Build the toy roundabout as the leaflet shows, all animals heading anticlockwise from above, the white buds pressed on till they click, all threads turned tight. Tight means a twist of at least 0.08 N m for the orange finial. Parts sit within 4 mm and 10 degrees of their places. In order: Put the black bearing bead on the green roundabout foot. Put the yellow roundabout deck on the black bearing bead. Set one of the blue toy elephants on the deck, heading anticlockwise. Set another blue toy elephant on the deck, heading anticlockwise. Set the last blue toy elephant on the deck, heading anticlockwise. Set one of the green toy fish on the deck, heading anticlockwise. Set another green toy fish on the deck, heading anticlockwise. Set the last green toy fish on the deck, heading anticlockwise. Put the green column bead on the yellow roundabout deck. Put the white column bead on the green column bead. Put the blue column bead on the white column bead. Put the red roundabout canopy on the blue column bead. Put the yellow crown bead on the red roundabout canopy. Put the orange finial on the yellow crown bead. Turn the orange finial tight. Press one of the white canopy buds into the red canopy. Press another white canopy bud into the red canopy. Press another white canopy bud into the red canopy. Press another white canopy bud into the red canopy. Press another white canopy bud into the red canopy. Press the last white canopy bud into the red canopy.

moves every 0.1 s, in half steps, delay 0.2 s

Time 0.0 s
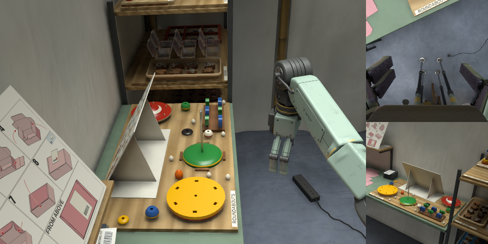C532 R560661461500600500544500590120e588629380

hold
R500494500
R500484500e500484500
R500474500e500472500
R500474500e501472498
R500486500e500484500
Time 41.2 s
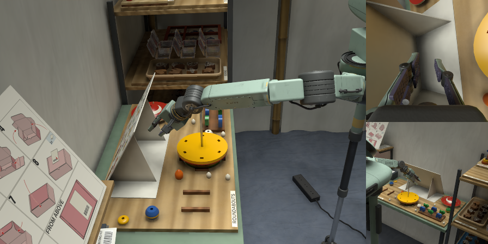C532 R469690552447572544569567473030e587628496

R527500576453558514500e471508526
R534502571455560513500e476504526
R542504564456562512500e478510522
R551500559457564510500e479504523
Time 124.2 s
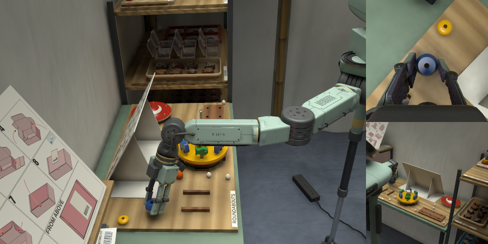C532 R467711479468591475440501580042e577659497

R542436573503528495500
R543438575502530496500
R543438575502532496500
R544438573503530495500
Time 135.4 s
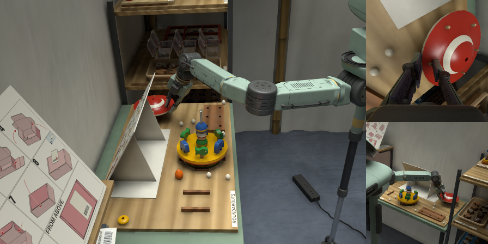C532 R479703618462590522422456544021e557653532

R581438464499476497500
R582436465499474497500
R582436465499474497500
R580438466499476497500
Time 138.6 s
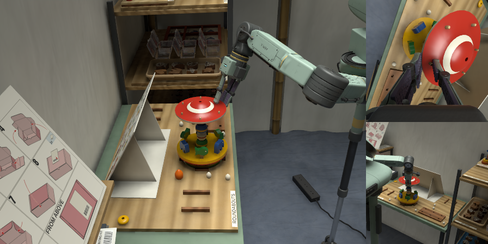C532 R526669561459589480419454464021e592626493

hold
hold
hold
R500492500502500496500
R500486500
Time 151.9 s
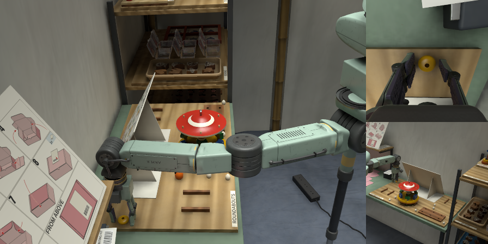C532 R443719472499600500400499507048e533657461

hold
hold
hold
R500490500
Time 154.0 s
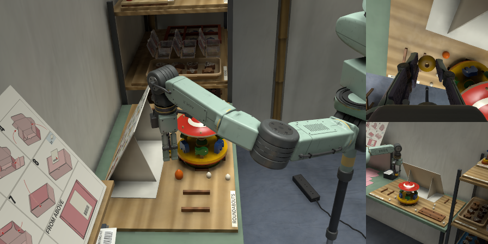C532 R482678503499600500483500599034e548635443

R549456581500518500500
R548458582501518498500
R547464584501518498500
R548472587500518500500
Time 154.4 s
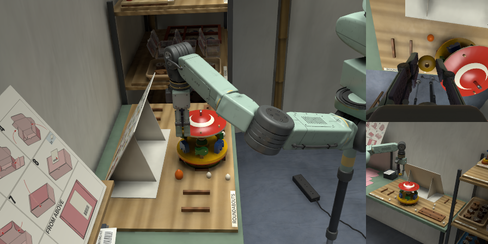C532 R494669521499600500499500600034e545629450

R544486587500516500500
R537502583501512498500
R525512566501508498500
R515514546
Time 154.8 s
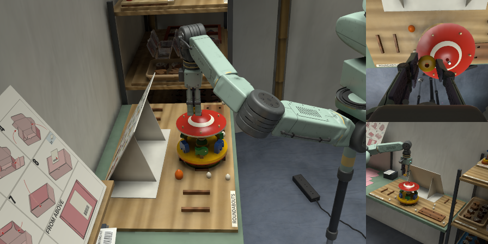C532 R504662540499600500512500599034e542625461

R508512524500502500500
R504506511
hold
hold
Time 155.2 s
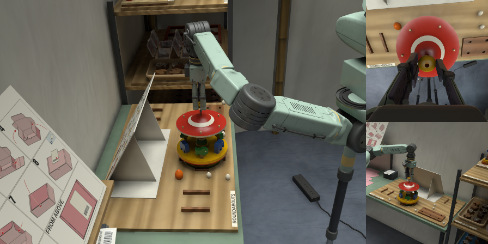C532 R508665551500600500516501599034e539626469

R499508497
R499514497
R498516499
R500518500
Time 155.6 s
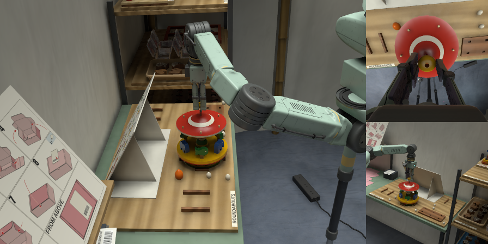C532 R508666551500600500517500599034e538626469

R500518500
R500516500
hold
hold
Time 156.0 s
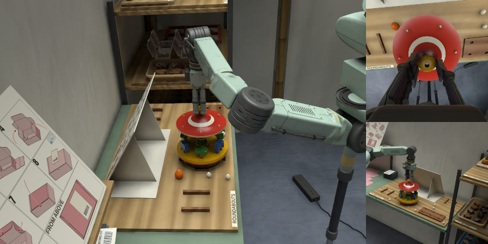C532 R508670551500600500517500599034e538628468

R500500500
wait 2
R500506500
R500512500
R500514500502500501500
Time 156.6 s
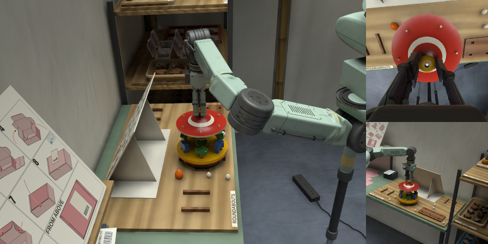C532 R508671551500600500517500599034e538628468

R500512500
R500506500
hold
hold
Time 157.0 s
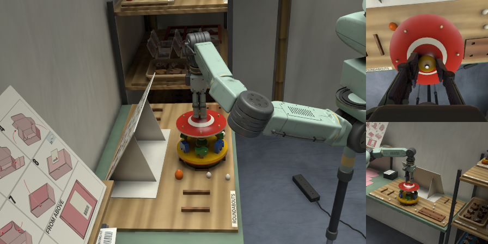C532 R508673551499600501517500599034e538630467

R500500500500500500511
hold
hold
hold
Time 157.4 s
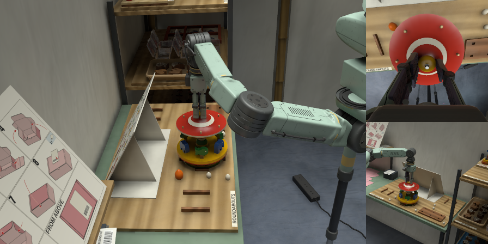C532 R508674551499600501517500599036e537630467

R500498500
R500480500
R499460497500496500500
R493446487500476500500
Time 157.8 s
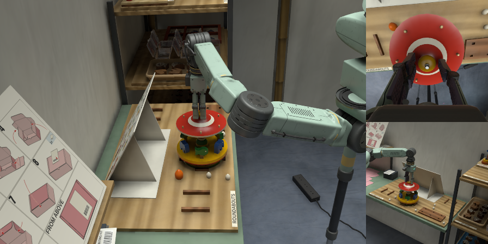C532 R508673551499600500517500599045e537630467

R481442475500452500500
R463452453501436498500
R448472434501432498500e523472471
R442490424500432500500
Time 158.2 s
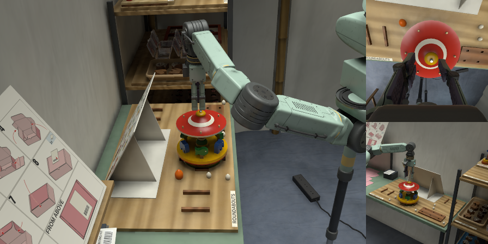C532 R505661547499600501492499600045e540624467

R442504424500430500500
R450528435500424500500
R459548448500422500500e498530472
R470572462500422500500e492544471
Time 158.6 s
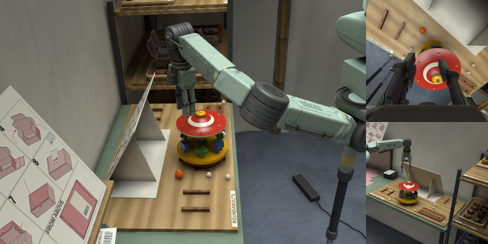C532 R493660531500600501442499581045e545620460

R479590474500422500500
R489598486500428500500
R495600493500432500500
R496606496500430500500
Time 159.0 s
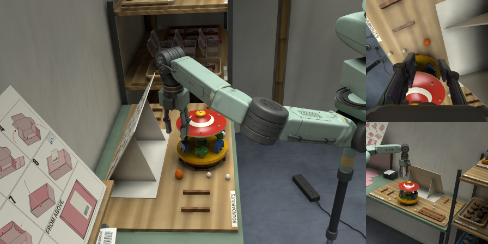C532 R487677524500600501406500535045e544627454

R497600496500432500500
R499586497500442500500
R500566500500454500500
R500542500500470500500
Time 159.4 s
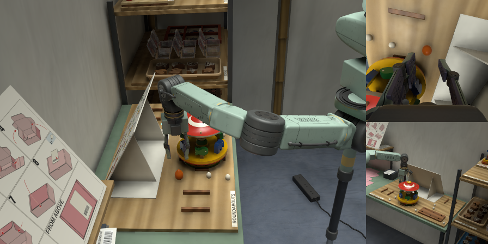C532 R486700522500600500401500485045e543634452

R500522500500484500500
R500508500
R500502500502498501500
hold
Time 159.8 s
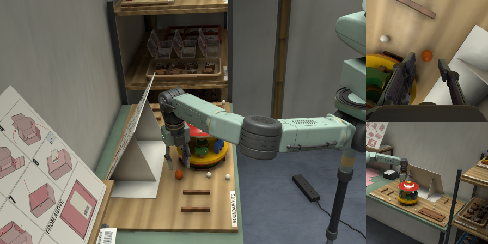C532 R486708522500600500406500466045e542637452

R500498500500500500500
R500502500500500500496
R500518500
R500534500498502499500
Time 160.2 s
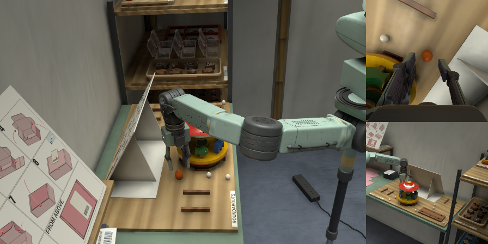C532 R486708522500600501406500465045e542637451

R500538500
R500536500
R500532500
R500526500
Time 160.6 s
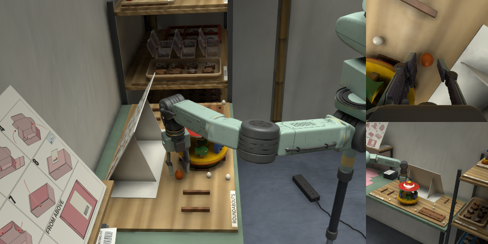C532 R486715522500600500406500466041e541640452

R500514500
hold
hold
R500500500499500502479
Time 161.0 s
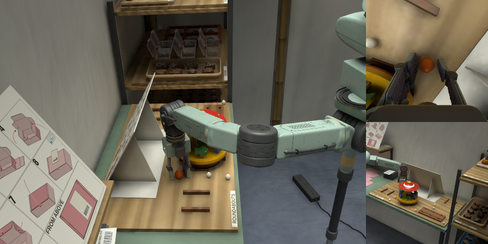C532 R486719522500600500406500466041e540642452

hold
R500500500500500500500
hold
hold
hold
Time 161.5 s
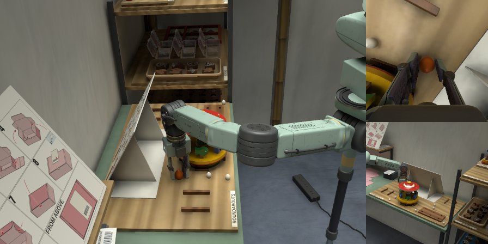C532 R486719522500600500406500466030e540642452

R500496500
R501480498500500500492
R501462498500496500500
R503446495500484500500
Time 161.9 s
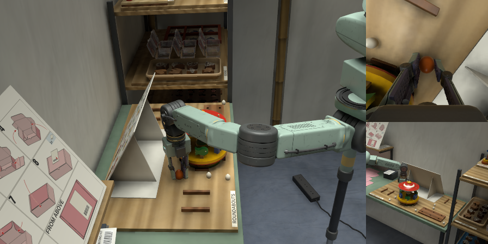C532 R486719523500600500406500466028e540642452

R504434491500468500500
R507420486500446500500e518460491
R510412485500428500500e517470488
R515408492501418498500e514480489
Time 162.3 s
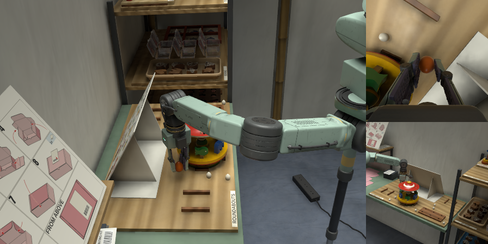C532 R487708521499600500411500454028e543636451

R520410501501418498500e507484499
R522412513498418499500e504486506
R522416522498418499500e503472517
R521428533500420500500e496474525
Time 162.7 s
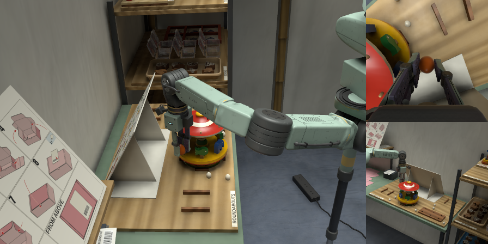C532 R490688520500600500450500413028e546630448

R520438541500418500500e494476530
R519458547501418498500e491480536
R519468552501418498500e486492538
R529474564500418500500e488486541
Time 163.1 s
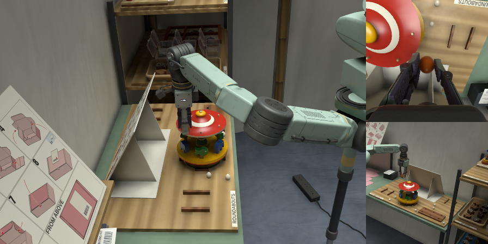C532 R494672526499600500510500401028e546625453

R537480573500420500500e487490545
R544486573500428500500e487490545
R543492566500440500500e487496540
R532496547500456500500e486508529
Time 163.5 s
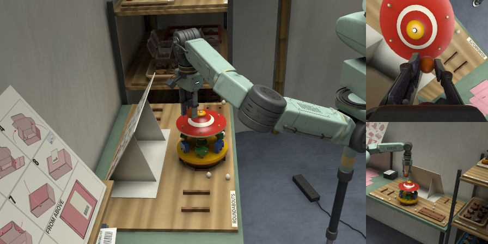C532 R500665540500600500565500424028e543622462

R520498528503472499500e489510517
R508500511503486499500
hold
hold
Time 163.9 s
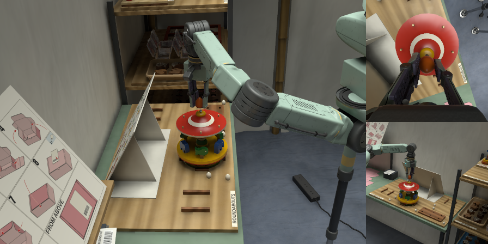C532 R507664551500600500587500451028e540622469

hold
R500510500
R500518500
R498520499
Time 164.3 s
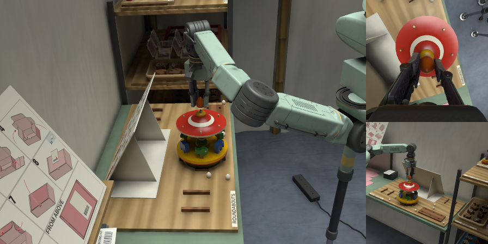C532 R508664551500600500588500453028e540622469

R498516499
R500510500
R500504500500508500500
R500502500500548500500
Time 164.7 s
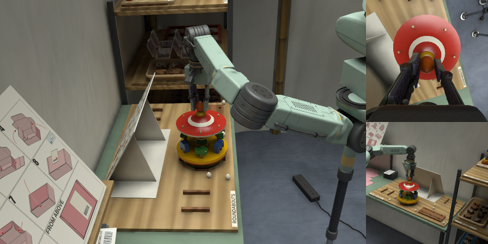C532 R508668551500600500588500453028e540624468

R500502500500594500500
R500502500500614500500
R500502500498618499500e483538507
R500502500498616499500
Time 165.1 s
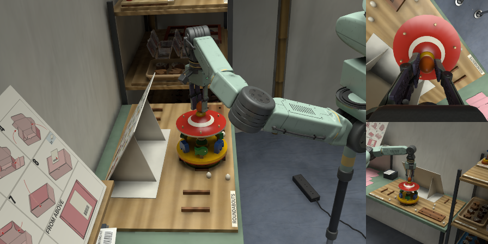C532 R508668551500600500558500418028e538627468

R498502499500616500500e496508503
R500502500500620500500
R500502500500618500500e497502505
R500502500498618499500e502494501
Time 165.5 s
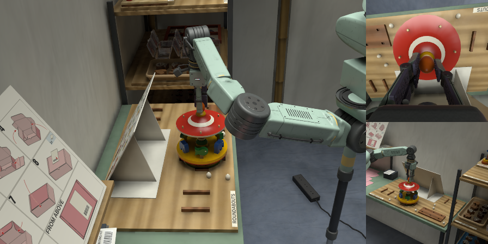C532 R507668551500600500474500404028e536632469

R500502500500616500500
R500502500500616500500e500498500
R500502500498620499500e501496503
R500502500498618499500e502496501
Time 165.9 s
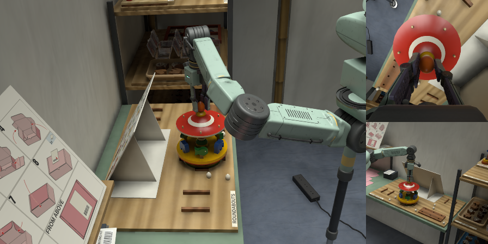C532 R507669551500600500409500459028e536633469

R500502500500616500500e503494499
R500500500500618500500
R500500500498616499500e500500500
R500500500498618499500e501500498
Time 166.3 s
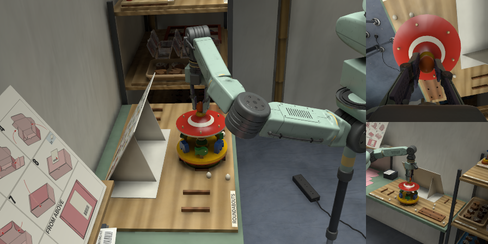C532 R508669551500600500411500545028e536632469

R500500500500620500500e498506499
R500500500500620500500e501498498
R500500500500618500500
R500500500500616500500e503494499
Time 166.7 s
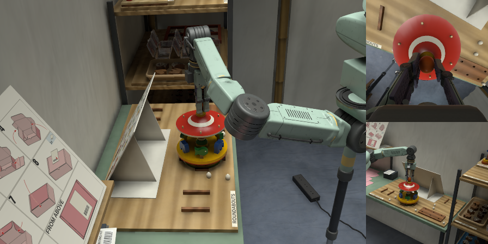C532 R508669551500600500479500598028e536633469

R498500499500616500500
R500500500500616500500e496514500
R500500500500608500500
R500500500500568500500
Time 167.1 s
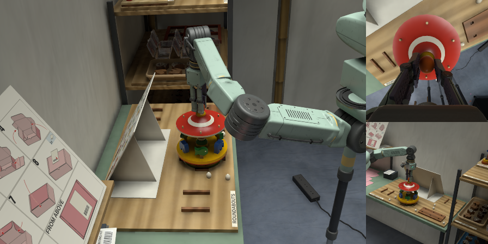C532 R508669551500600500562500579028e536633469

hold
R500500500500504500500
hold
hold
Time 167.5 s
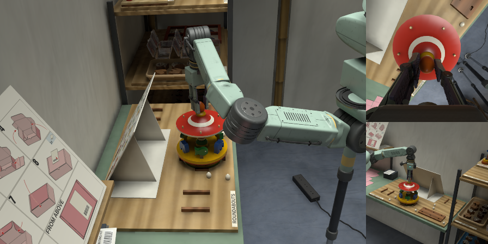C532 R508669551500600500588500547028e535636469

R500500500500500500510
R500500500500500500509
hold
hold
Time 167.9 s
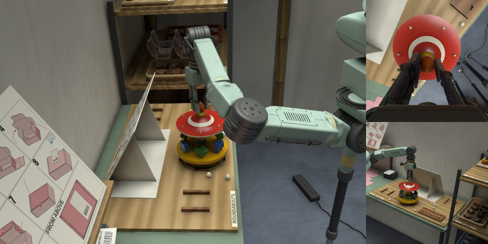C532 R508669551500600500588500547029e535636469

hold
R500500500498470499500
R497500501498424499500
R499500502500396500500
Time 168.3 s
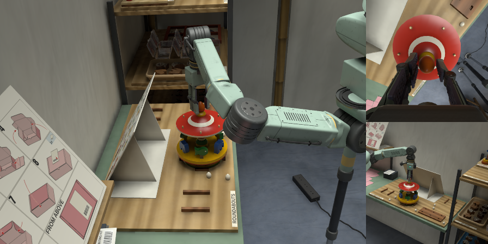C532 R508669551500600500587500549037e535636469

R500500500500390500500
R500500500500386500500
R498500499499386502500
R498498499499386502500
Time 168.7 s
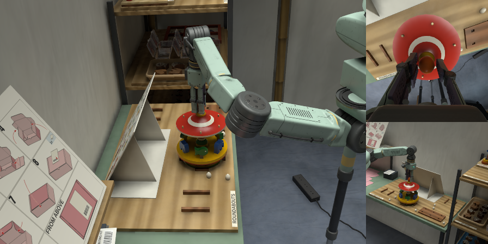C532 R508669551500600499529501596037e536631469

R500500500502388501500
R501500498502390501500e506488496
R500500500500386500500
R500500500500386500500e502498501
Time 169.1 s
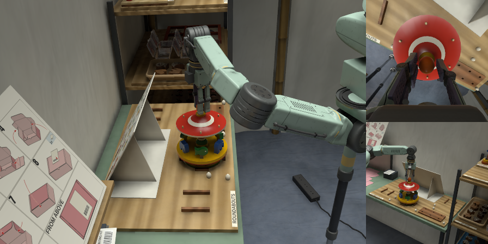C532 R507669551500600499447500585037e539624469

R500500500500386500500e501500498
R500500500502388501500e496508498
R500500500499388502500e501500498
R500500500500388500500e498504499
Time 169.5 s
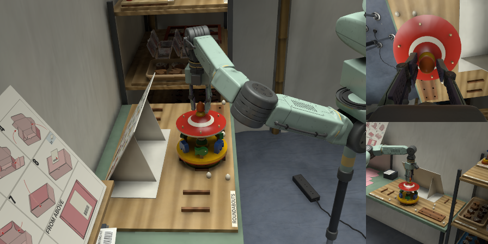C532 R507669551500600499401500516037e540623469

R500498500500388500500e500500500
R500500500500388500500e503494499
R500500500500386500500e501500498
R500500500499388502500e501500498
